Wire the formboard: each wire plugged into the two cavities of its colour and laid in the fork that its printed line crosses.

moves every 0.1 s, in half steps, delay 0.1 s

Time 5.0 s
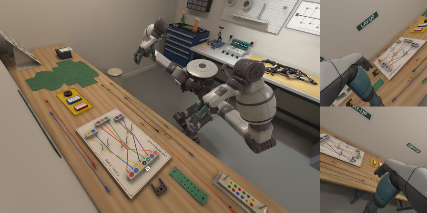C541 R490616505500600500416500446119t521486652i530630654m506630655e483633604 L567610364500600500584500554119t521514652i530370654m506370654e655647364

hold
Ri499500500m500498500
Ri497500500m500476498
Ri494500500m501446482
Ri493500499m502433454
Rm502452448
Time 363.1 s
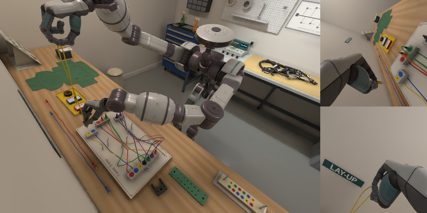C541 R420551378471591469438458434000t523550634i528564636m509556578e463575509 L423648374452580463573513433000t521453653i525432655m509445587e577619376

hold
R500506500 L497504505m500500496
R499516502 L495512513503500504500
R497536505 L490528522503500506500m500500496
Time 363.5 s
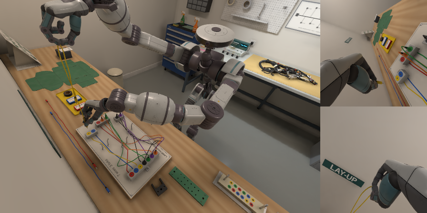C541 R420552378471591469438458434000t523550634i528564636m509556578e462576509 L422649375452580463573513433000t521453653i525432655m509445582e577620377

R494560508 L486544526505500507500
R493578510 L486556526506500506500m500499498e498536504
R492584511 L491562518504500505500e502534501
R495572509 L496552507
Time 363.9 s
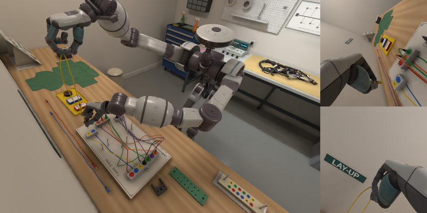C541 R419564380471591469438457434000t523550634i528564636m509556578e457585515 L420658380448579466572518433000t521453653i525432655m509445579e577627377

R499550506 L500538500
R500528504 L501518498
hold
hold
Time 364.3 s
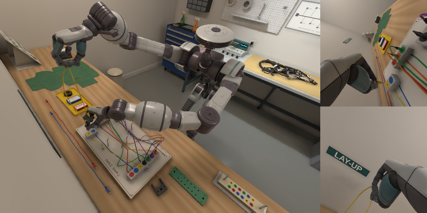C541 R418574381471591469438457434000t523550634i528564636m509556578e456589518 L420665380448578466572519433000t521453653i525432655m509444579e577631377

hold
hold
hold
hold
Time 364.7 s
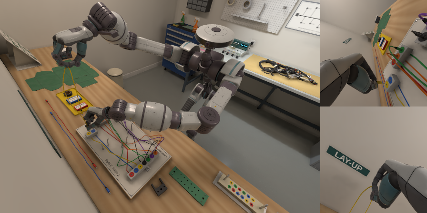C541 R418574381471591469438458434000t523550634i528564636m509556578e456589518 L420665380448578466572519433000t521453653i525432655m509444579e577631377

hold
hold
hold
hold
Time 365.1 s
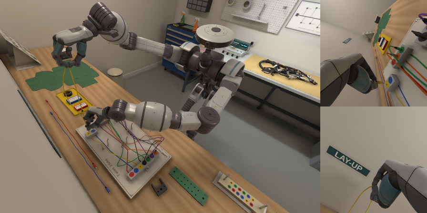C541 R418574381472591469438458434000t523550634i528564636m509556578e456589518 L420665380448578466572519433000t521453653i525432655m509444579e577630377

hold
hold
hold
hold
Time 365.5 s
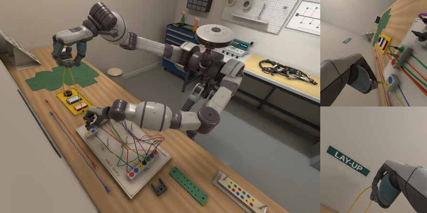C541 R418574381472591469438458434000t523550634i528564636m509556578e456589518 L420665380448578466572519433000t521453653i525432655m509444579e577630377

L503508499
L505514498
L502514496
L496508495
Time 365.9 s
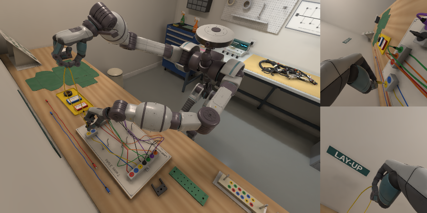C541 R418574381472591469438458434000t523550634i528564636m509556578e456589518 L420667380448578466572519433000t521453653i525432655m509444579e578632377

L492504498
L491504500
L491504500
L494506499
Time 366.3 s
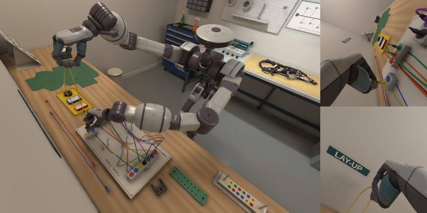C541 R418574381472591469438458434000t523550634i528564636m509556578e456589518 L419668379448578466572519433000t521453653i525432655m509444579e576632378

L498506499
L502504501
L504504500
L504504500
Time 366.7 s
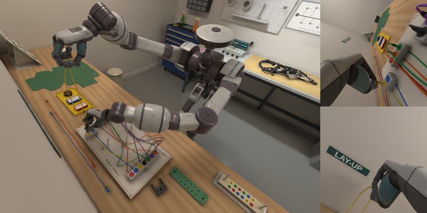C541 R418574381472591469438458434000t523550634i528564636m509556578e456589518 L418669379448578466572519433000t521453653i525432655m509444579e576633378

R500502500
hold
hold
hold
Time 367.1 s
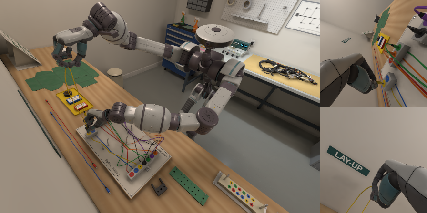C541 R418574381472591469438458434000t523550634i528564636m509556578e456589518 L419669379448578466572519433000t521453653i525432655m509444579e577633378

L500502500
hold
hold
hold
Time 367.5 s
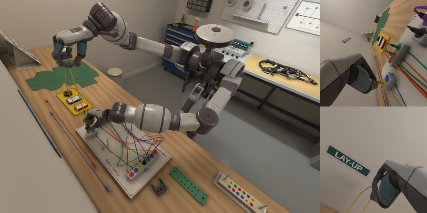C541 R418574381472591469438458434000t523550634i528564636m509556578e456589518 L419669379448578466572519433000t521453653i525432655m509444579e577633378

L500506500502500501500t502483494i503517493
L501512498503500504500
L499516497503500504500
L500518496503500504500
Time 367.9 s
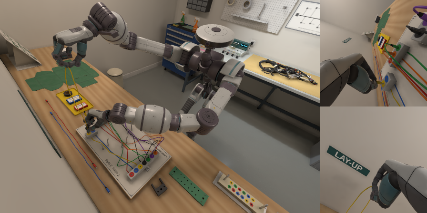C541 R419574381471591469438458434000t523550634i528564636m509556578e456589518 L419670379446578467572521434000t520452653i525432655m509444579e577635378

L499516497504500502500
L499520497504500502500
L499522497504500502500
L500524496504500502500
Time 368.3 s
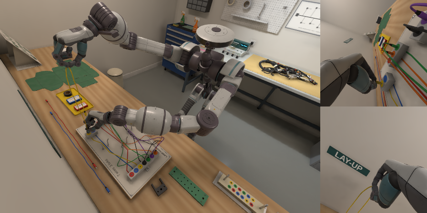C541 R419574381471591469438458434000t523550634i528564636m509556578e456589518 L419672380444577469571525434000t518451652i524431655m509444579e578638378

L500522496502500501500
Le503502499
hold
hold
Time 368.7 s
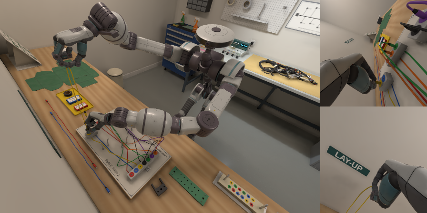C541 R419574381471591469438458434000t523550634i528564636m509556578e456589518 L419673379444577470571526434000t517451652i524431655m509444579e579638378

hold
hold
L499518497
L499522497
hold
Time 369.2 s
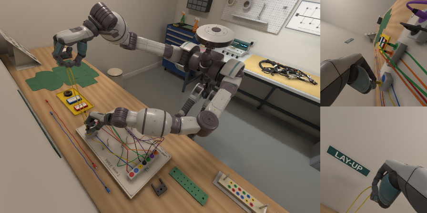C541 R419574381471591469438458434000t523550634i528564636m509556578e456589518 L419673379443577470571526434000t516450652i524431655m509444579e579638378

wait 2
L499516497t507487496i503516494m500500501
L499510497t506497499i501506498m500502504
L501504498t505509500i499494499m500500507
L501498498t505513501i499490499m500501508
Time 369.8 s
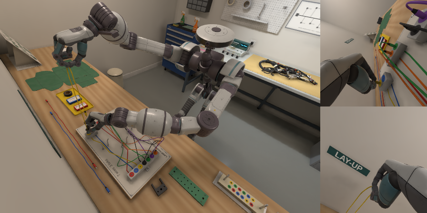C541 R419574381471591469438458434000t523550634i528564636m509556578e456589518 L419673379444577470571526434000t517451652i524430655m509446581e579638377

L500494500t504513501i499490499
R503500499 L502484501t501507501i499493500m500500503
R509504496 L510478510t500502500i500498500m500500503
R516512488 L519470519i500500501
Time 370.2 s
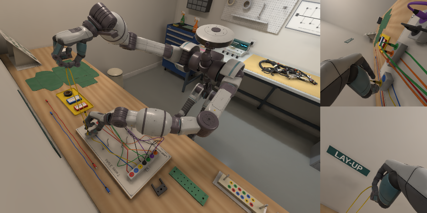C541 R419574381472591469438458434000t523550634i528564636m509556578e456589518 L420671379444577470571525434011t522464653i523420654m509446588e580637377

R530524473 L538450531m500500503e531460471
R543536462 L554426535498500499500m500500503
R557544453 L574410510496500495500
R561546453 L586410478495500493500
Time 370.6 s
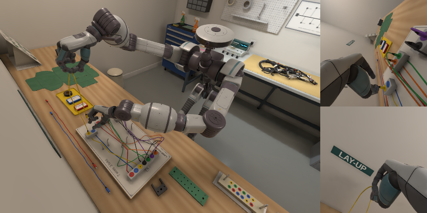C541 R425580375472591469438458434000t523550634i528564636m509556578e456591514 L428659385444577468571524434010t522464653i523420655m509446592e589627370

R555542457 L590410450493500492500e571442461
R542536464 L586416444491500491500e572442466
R526524477 L576424447493500492500e562448474
R516514488 L563438459495500493500
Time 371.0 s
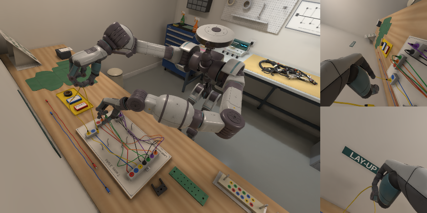C541 R436588366472591469438458434000t523550634i528564636m509556578e458593508 L446642376448577463572517433010t522464653i523420655m509446593e603616362

R506506497 L543456471497500494500
R501502498 L526474480
R498500499 L512490490499500497500
hold
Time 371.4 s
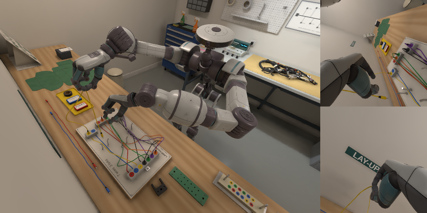C541 R437589366471591469438458434000t523550634i528564636m509556578e458593508 L455634370451578462573513433010t522464653i523420655m509446593e608613361

hold
hold
hold
hold
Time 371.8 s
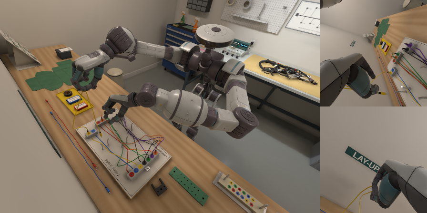C541 R437589365472591469438458434000t523550634i528564636m509556578e458593507 L455633370451578462573513433010t522464653i523420655m509446593e608613361

hold
hold
hold
hold
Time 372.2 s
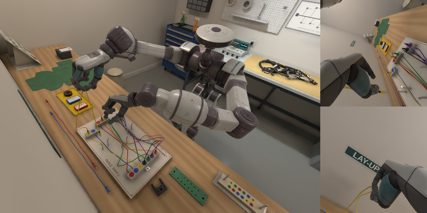C541 R437589365472591469438458434000t523550634i528564636m509556578e458593508 L455633370451578462573513433010t522464653i523420655m509446593e608613361

hold
hold
hold
hold
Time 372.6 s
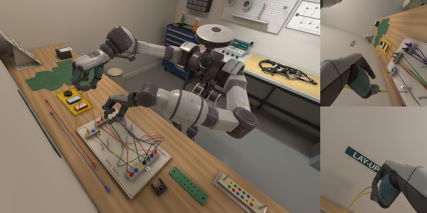C541 R437589365472591469438458434000t523550634i528564636m509556578e458593508 L455633370451578462573513433010t522464653i523420655m509446593e608613361

hold
hold
hold
hold
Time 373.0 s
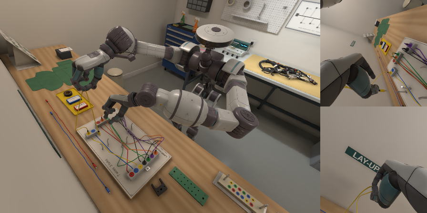C541 R437589365472591469438458434000t523550634i528564636m509556578e458593508 L455633370451578462573513433010t522464653i523420655m509446593e608613361

hold
hold
L494510494
L487522486
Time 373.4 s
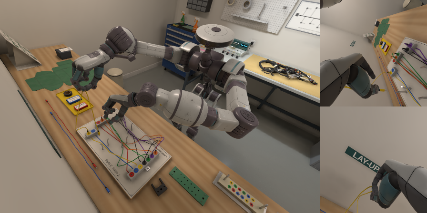C541 R437589365472591469438458434000t523550634i528564636m509556578e458593508 L454634370451578462573513433010t522464653i523420655m509446593e608613361

L473542474
L462554461
L462550461e467522512
L468530467
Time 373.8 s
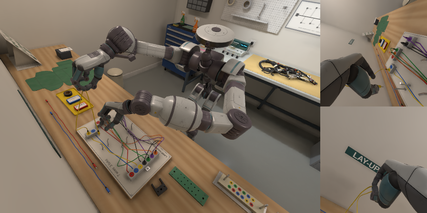C541 R437589365472591469438458434000t523550634i528564636m509556578e458594508 L448644363451579462573513433010t522464653i523420655m509446593e602619363

L478510477
L487502486
L492498489
L493500492i500503500
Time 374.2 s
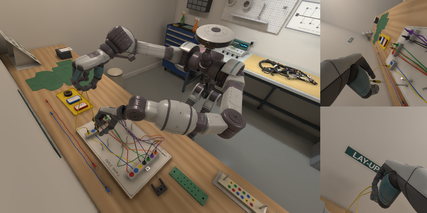C541 R437589365472591469438458434000t523550634i528564636m509556578e458594507 L444645360451578462573513433010t522464653i523420655m509446593e599620364

L494500494t500496501i501506500
L495500497
L498500499t500495500
Li500503499
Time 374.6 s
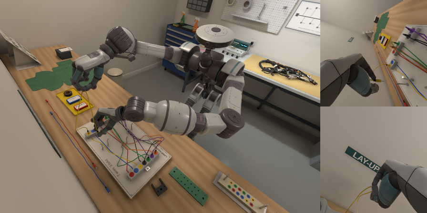C541 R437589365472591469438458434000t523550634i528564636m509556578e458594507 L443645359451578462573513433004t522460654i524426655m509446593e598620365

Lt500494498i501507498m500500498
Lt500497500i500503500m499500500
Lt500496500i500502501
Li500502501m500500501
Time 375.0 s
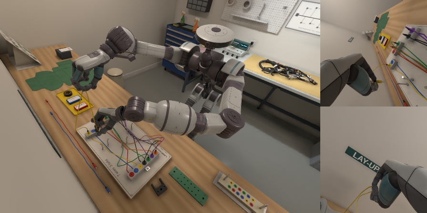C541 R437589365472591469438458434000t523550634i528564636m509556578e458594507 L443645359451578462573513433000t522456653i524430655m508446592e598620365

Lt500496500i501505500
Lt500499500i501503499
Lt500493498i501508497m500500498
Lt501487496i502513495m500501496
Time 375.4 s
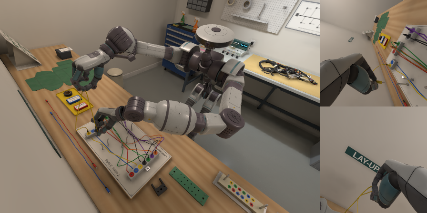C541 R437589365472591469438458434000t523550634i528564636m509556578e458594507 L443645359451578462573513433000t522455653i525432655m509446592e598620365

Lt501484495i502515495
Lm500500496
Lm500500496
Lt502485495i502515495m500500496
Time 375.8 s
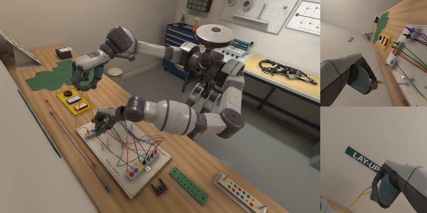C541 R437589365472591469438458434000t523550634i528564636m509556578e458594507 L443645359451578462573513433000t520454653i525433655m509446587e598620365

Li503515494m500500496
R503502499 L501500498t503484495i503516494m500500496
R512506495501500498500 L514498494m500500496
R524514490504500497500 L533498488
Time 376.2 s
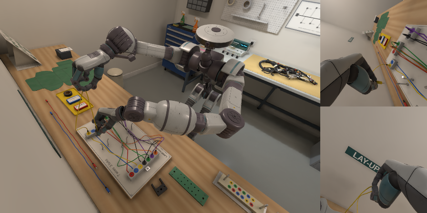C541 R438590365472591469438458434000t523550634i528564636m509556578e458594507 L444645358451578462573513433000t520454653i525434655m509446582e599620364

R545526479507500495500 L567494477m500499498e568498475
R569536469512500490500 L598492464501500503500e595502467
R584544461513500489500 L620490457m500498498e618508465
R590548459514500487500 L628492455501502503500e624512471
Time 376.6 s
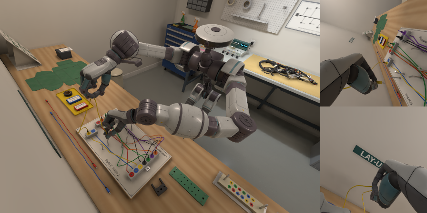C541 R450596360478594475436466431000t523550634i528564636m509556578e461594500 L462643352450577461573513433000t521454653i525433655m509445580e617620358

R590554459516500488500 L630492456e629512478
R589552461516500488500 L627490452502500501500e626508485
R589552461514500487500 L624492446502500501500e617512492
R583546463514500487500 L618492436e607510498
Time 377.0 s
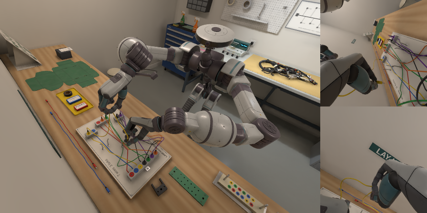C541 R469608352486598485433480428000t523550634i528564636m509556578e467595487 L488641342448576461572515433000t521454653i525434655m509444579e642623355

R560534473509500491500 L603500430e589510502
R534522484505500496500 L582508431e566510504
R509522496 L549538456e543520505
R500530500501500498500 L518562480e520528504
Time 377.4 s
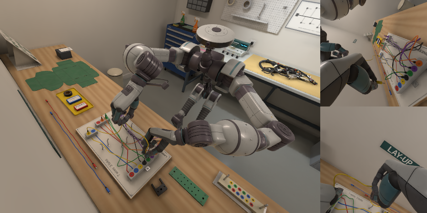C541 R478614348490599489432486428000t523550634i528564636m509556578e471596481 L506644330448576462572515432000t521454653i525434655m509444579e657625355

R496544503 L503578495e513532505
R497556501 L499580497e507532504
R501552498 L494568503e503526504
R501542498 L489554512e496520503
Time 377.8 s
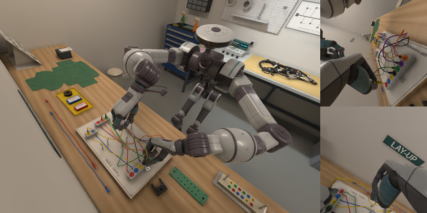C541 R478624348491599490432486428000t523550634i528564636m509556578e469601482 L506659329449577462572515432000t521454653i525434655m509444579e658632356

R500526500 L481534519e488512501
R499516502 L475522525e482510500
R499508502 L473510524e482504500
R500506500 L481508519e485500499
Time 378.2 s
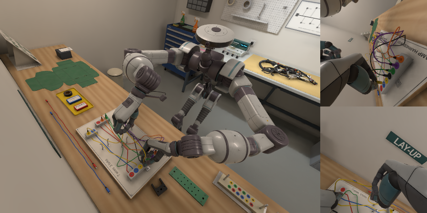C541 R478628348491599490432486428000t523550634i528564636m509556578e468603482 L501665334449577462572515432000t521454653i525434655m509444579e655634356

R500504500 L490504510
hold
hold
hold
hold
